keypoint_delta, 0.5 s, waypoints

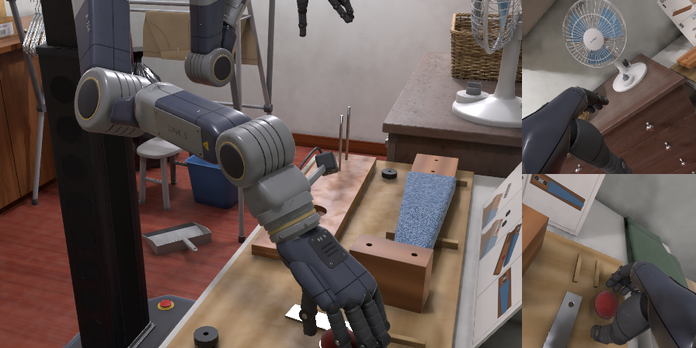R 86 442 559, -1 100 0, 76 1 -65, 64, tips 15 7 125, 21 86 125, 4 87 125, -12 87 122, -27 89 109. L 152 234 1475, 32 94 -12, -88 34 34, 96, tips 15 12 123, 21 -106 124, 4 -106 125, -13 -107 122, -28 -104 102. Base. Camera 477, 0 39 92, 100 1 0

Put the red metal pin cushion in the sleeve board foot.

R500500500509500492490500508t500506500i500491500m500491500r500491500l500492500 L500500500 B500500500
